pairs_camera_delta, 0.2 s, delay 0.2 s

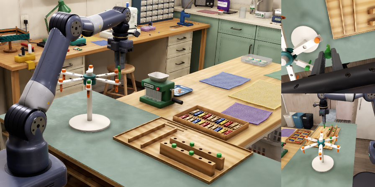R -92 -122 1866, -4 94 35, 78 24 -58, 17. Base. Camera 869, 4 -94 -35

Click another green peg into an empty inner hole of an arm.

position x=-58 y=-14 z=+54 rotation rx=+0.2 ry=-6.7 rz=-2.1 grip=-10 | base forward=+0 left=+0 turn_left=+0.0
